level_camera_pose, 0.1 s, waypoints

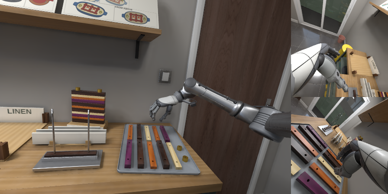R 92 269 715, -28 95 16, -94 -23 -24, 29, tips 15 28 134, 25 73 135, 6 74 135, -11 75 131. L -369 15 164, -12 59 80, 86 -33 38, 104, tips 9 10 133, 25 -112 135, 7 -113 135, -11 -113 131. Base. Camera 386, 2 21 98, 100 -9 0
R523567429472595516406477476029t500500500i500500500m500500500r500500500 L408504291488559580586467538104t500500500i500500500m500500500r500500500 B500500500

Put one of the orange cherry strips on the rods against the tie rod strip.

R503575429484599505403485483029t500499500
